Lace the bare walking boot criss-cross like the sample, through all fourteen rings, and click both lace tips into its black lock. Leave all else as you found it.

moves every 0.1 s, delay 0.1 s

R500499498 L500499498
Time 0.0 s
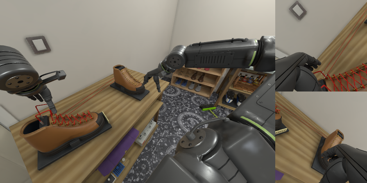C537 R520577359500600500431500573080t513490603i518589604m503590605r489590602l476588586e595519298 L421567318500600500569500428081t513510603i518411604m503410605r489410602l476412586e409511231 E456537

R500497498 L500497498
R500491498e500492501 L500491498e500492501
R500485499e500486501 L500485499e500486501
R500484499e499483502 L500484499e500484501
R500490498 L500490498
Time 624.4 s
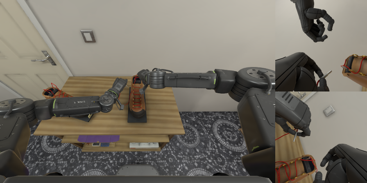C550 R510609360505592538448470580006t515526590i515553592m505536562r492534556l482533550e590557301 L481616362500564576446565446000t516469590i516455593m505463554r491464549l482465544e401577289 E500550

R498518499515505515500 L500517509494495483500
R495519498515503516500e502540488 L500519509493495483500
R494520498515503517500e499541487 L500520509493496483500
R493520498516503517500 L500521509493496484500
R493520499516503517500 L500521509493496484500
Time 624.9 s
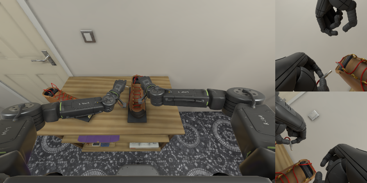C550 R508617361488581558465442574006t515526590i515553592m505536562r492534556l482533550e592575296 L481625366513571569469569435000t516469590i516455593m505463554r491464549l482465544e403583289 E500550

R493521498516503517500 L500521509493495483500t500497499i501505497
R493521498516503517500 L500520509493495483500
R493521498515503517500e482535486 L502520509494495484500
R492520500514502515500 L503518508495496486500
R492519503513502513500 L505517508495497488500
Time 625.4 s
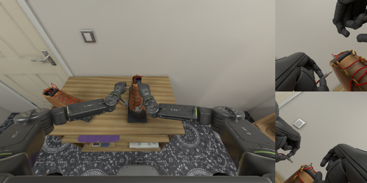C550 R504626361473560576487420558006t515526590i515553592m505536562r492534556l482533550e587593289 L482634371527573563491567426000t516469590i516455592m505463554r491464549l482465544e408591287 E500550

R492518507510501510500 L506513507496497490500
R492516511506501507500 L508511506497498493500e514507505
R492514513503501504500 L509507505498499495500
R493511513 L510504504
R495508511 L509502502
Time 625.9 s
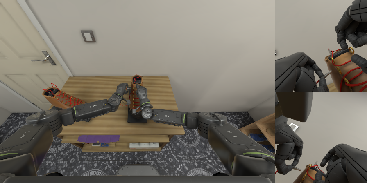C550 R500633366468547582498413549006t515526590i515553592m505536562r492534556l482533550e577601287 L485640374535573559502563422000t516469590i516455592m505463554r491464549l482465544e413595288 E500550

R497505507 L506501501
R498502503 L503500500
hold
hold
R501499499
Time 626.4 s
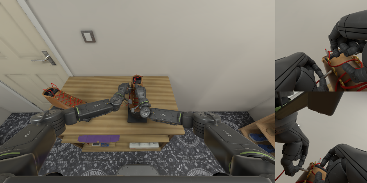C550 R499635369468547582498413549006t515526590i515553592m505536562r492534556l482533550e572602288 L487641375535573559502563422000t516469590i516455592m505463554r491464549l482465544e416596289 E500550

hold
L501499499501499500500
R500500501500499500500 L501499498501497502500
R499501502 L502499496502495504500t499497499i501505496
R498503504501498500500 L504499495502494505500
R498503505501497500500 L505499495502494504500t500496498i501505497
R498504506 L507499496501496503500
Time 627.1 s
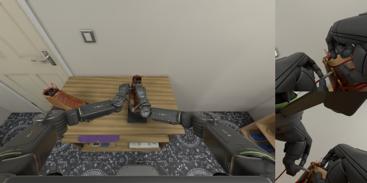C550 R498636370466546582497412548006t515526590i515553592m505536562r492534556l482533550e571602288 L488640374528573563504565424000t515469590i516456592m505463554r491464549l482465544e417597289 E500550

R498504506500497501500 L508498498
R498504505500497501500 L510498498
R499503505 L510497498
R499502503501498500500 L509498498
R500501502 L507498498
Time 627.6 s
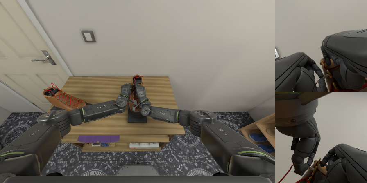C550 R497638373463545581496412548006t515526590i515553592m505536562r492534556l482533550e569602289 L491640373525573564504565424000t514469590i516455592m505463554r491464549l482465544e421598289 E500550

hold
R501500500
hold
L502499499
hold
